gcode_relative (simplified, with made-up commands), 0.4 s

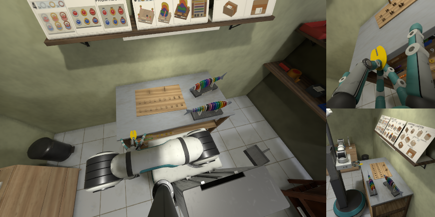R 294 346 2, 94 -1 -34, -34 0 -94, 2, tips 0 -9 147, 98 -32 141, 6 6 149, -7 7 147, -90 -29 144. Base. Head -14 59. Camera 5 174 896, 50 -13 -86, -24 -97 0

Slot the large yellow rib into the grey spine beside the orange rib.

G91 G1 X-0.4 Y-0.4 Z6.2 A0.0 B0.0 C0.0 S0.0
